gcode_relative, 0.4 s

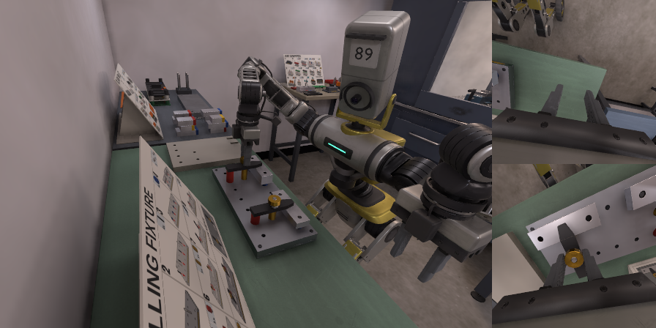R 388 -113 79, 0 0 -100, 26 97 0, 32. L 329 376 119, 0 0 -100, 8 100 0, 42. Base. Camera 722 474 449, -43 -75 -50, -88 47 6

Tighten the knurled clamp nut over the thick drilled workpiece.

T1 G91 G1 X0.4 Y-0.1 Z-0.2 A0.0 B0.0 C-34.2 S17.3
